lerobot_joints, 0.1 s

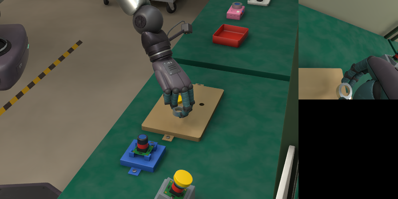R joints -22 53 -50 98 27 18 31, 578 -193 867, 0 0 -100, 50 -86 0, 24, tips 14 25 124, 24 64 126, 6 65 125, -10 41 57, -22 41 52. Torso joints 657. Camera 471 -1248 1577, 2 84 -54, 100 -5 -3
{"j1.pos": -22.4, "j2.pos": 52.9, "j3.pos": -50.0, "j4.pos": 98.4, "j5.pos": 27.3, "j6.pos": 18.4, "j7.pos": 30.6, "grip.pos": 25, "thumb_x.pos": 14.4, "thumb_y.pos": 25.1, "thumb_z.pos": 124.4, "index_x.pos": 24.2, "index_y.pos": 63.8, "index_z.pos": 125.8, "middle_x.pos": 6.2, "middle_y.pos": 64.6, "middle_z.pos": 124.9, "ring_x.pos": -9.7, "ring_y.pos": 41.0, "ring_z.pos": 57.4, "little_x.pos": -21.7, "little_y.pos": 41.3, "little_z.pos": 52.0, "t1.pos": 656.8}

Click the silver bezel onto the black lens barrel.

{"j1.pos": -7.1, "j2.pos": 41.3, "j3.pos": -37.0, "j4.pos": 105.1, "j5.pos": 22.8, "j6.pos": 8.4, "j7.pos": 13.5, "grip.pos": 10, "thumb_x.pos": 17.4, "thumb_y.pos": 41.1, "thumb_z.pos": 120.4, "index_x.pos": 22.2, "index_y.pos": 53.8, "index_z.pos": 122.8, "middle_x.pos": 6.2, "middle_y.pos": 58.6, "middle_z.pos": 122.9, "ring_x.pos": -9.8, "ring_y.pos": 41.9, "ring_z.pos": 56.4, "little_x.pos": -21.4, "little_y.pos": 41.2, "little_z.pos": 51.8, "t1.pos": 656.8}
